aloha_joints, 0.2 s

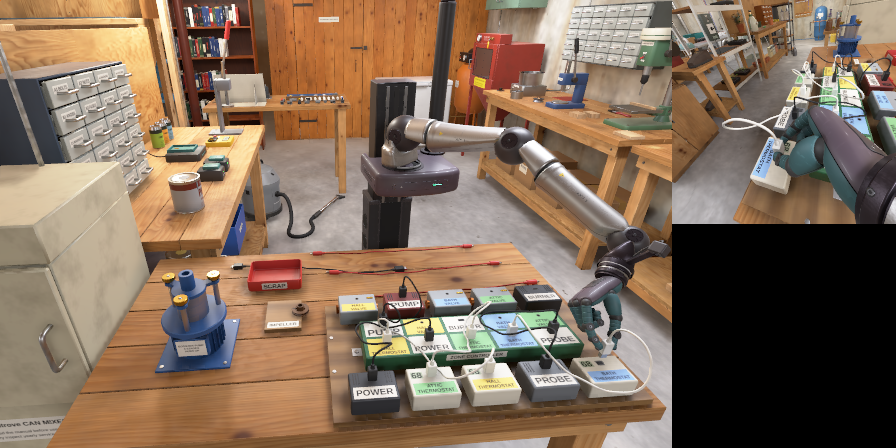R joints -37 86 -29 31 -31 65 159, 785 189 101, 69 -10 -72, -10 -99 5, 5, tips 15 32 124, 16 60 125, 7 45 62, -10 42 56, -22 42 51. Torso joints 774. Base. Camera 1284 -422 670, -88 14 -45, 16 99 -1
[-0.639, 1.499, -0.505, 0.548, -0.547, 1.142, 2.766, 0.05, 0.015, 0.032, 0.124, 0.016, 0.060, 0.125, 0.007, 0.045, 0.062, -0.010, 0.042, 0.056, -0.022, 0.042, 0.051, 0.774, 0.000, 0.000, 0.000]

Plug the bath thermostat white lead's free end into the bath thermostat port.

[-0.637, 1.510, -0.505, 0.541, -0.546, 1.138, 2.770, 0.00, 0.016, 0.046, 0.119, 0.018, 0.046, 0.120, 0.007, 0.045, 0.062, -0.010, 0.043, 0.056, -0.022, 0.042, 0.051, 0.774, 0.000, 0.000, 0.000]
